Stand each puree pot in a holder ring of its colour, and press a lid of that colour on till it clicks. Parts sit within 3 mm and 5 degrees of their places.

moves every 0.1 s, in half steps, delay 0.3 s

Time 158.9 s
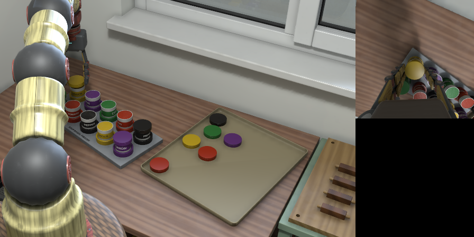C537 R417756639500600500600500491057e426649541

R503494495
hold
R502494496
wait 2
R499500496
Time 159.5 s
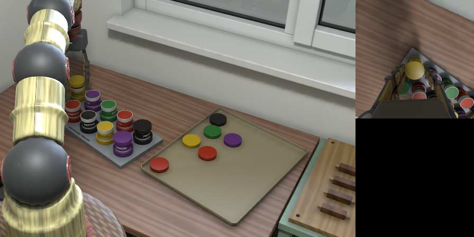C537 R417756639500600500600500491057e427649540

R499504496
R501506494
R502506496
R502504496
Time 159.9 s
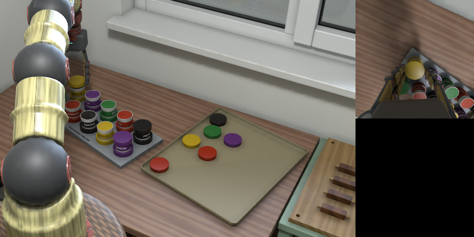C537 R417756639500600500600500491057e427649541

R499502496
R499502496
R499502496500500500500
hold
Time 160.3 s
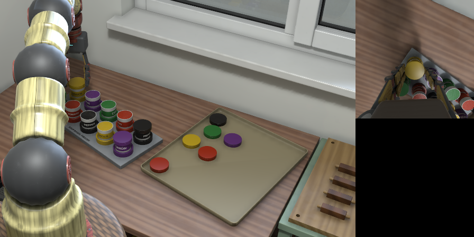C537 R417758639500600500600500491057e427651541

hold
hold
hold
R502502496
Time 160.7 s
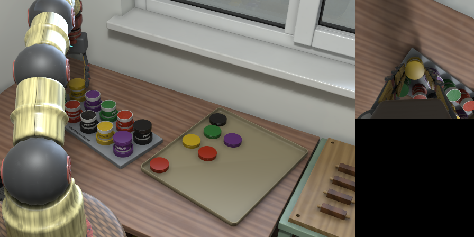C537 R417759639500600500600500491057e427651541

R501508494
R501520492
R500526490
R501534489
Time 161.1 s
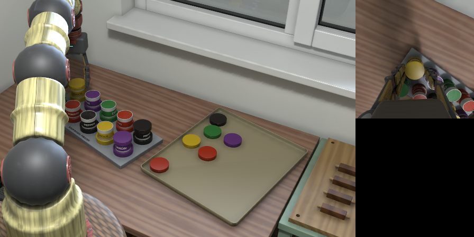C537 R417759639500600500600500491057e427651541

R502542486
R502542486
R502542486
hold
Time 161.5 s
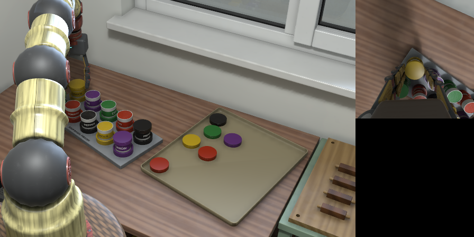C537 R417760639499600501600501491057e427653541

hold
R501520492
R501502494
R501498494
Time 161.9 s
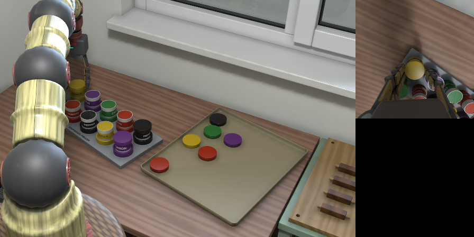C537 R417760639499600501600501491057e427654542

R501498494
hold
hold
R501494494500500500500
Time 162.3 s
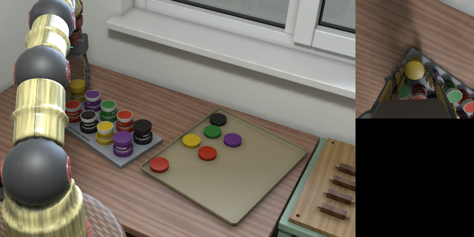C537 R417760639499600499600501491057e427653542

hold
hold
hold
R501494494500500500511
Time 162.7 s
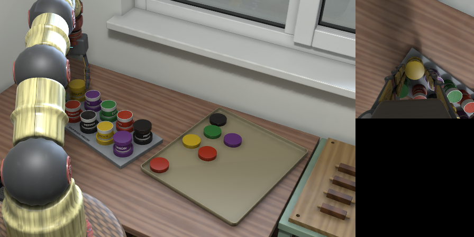C537 R417760639499600499600501491057e427652541

hold
hold
hold
hold
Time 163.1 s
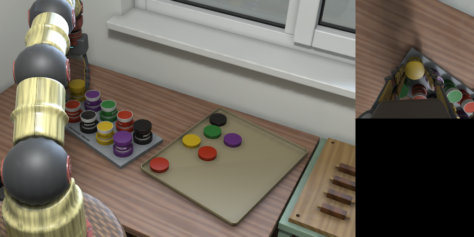C537 R417760639499600499600501491057e427652541

hold
R499490496
R499474496
R509458492
R536448484
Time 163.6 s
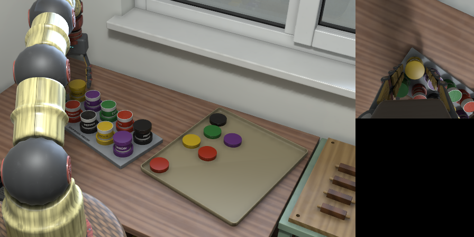C537 R417760639499600499600501491068e427652541

R568450473
R594466463500498500500
R608484459
R611498457500498500500
